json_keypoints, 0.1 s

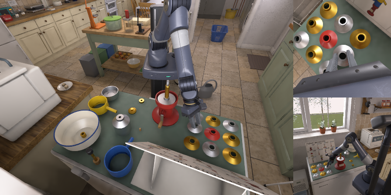R 562 230 60, 31 30 -90, 71 -70 1, 30. Base. Camera 991 58 645, -71 -12 -69, -12 99 -5
{"arm": {"points": [525.5, 194.0, 168.2, 544.4, 247.6, 59.7, 579.9, 212.6, 60.0]}, "base": [0.0, 0.0, 0.000]}

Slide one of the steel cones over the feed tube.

{"arm": {"points": [523.3, 185.2, 209.0, 551.5, 229.9, 100.8, 566.2, 216.2, 100.8]}}
